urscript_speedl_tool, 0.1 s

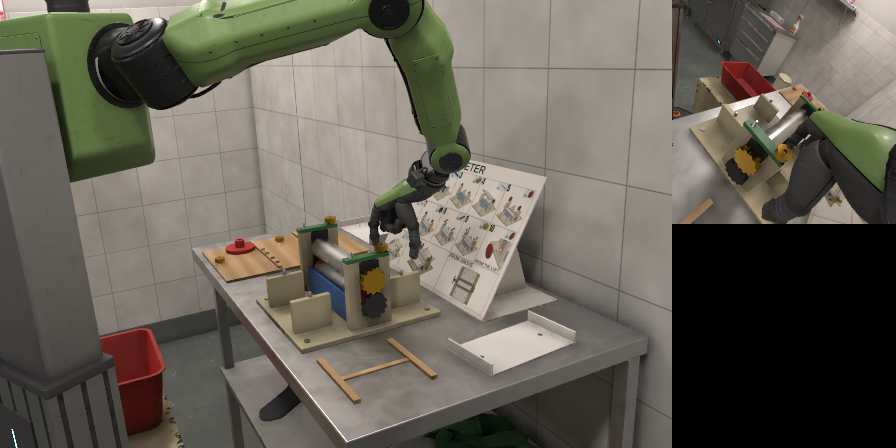R 85 363 1064, -2 100 4, -69 -4 72, 50, tips 15 4 124, 15 93 125, 7 44 74, -10 40 66. Base. Camera 533, -2 28 96, 100 6 0

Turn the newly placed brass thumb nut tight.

speedl(in_tool([-0.011, -0.038, -0.001, 0.00, 0.00, 0.00]), a=5)
rq_move(131)
set_thumb([0.000, 0.000, 0.000])
set_index([0.000, 0.000, 0.000])
set_middle([0.000, 0.000, 0.000])
set_ring([0.000, 0.000, 0.000])
set_base([0.000, 0.000, 0.00])
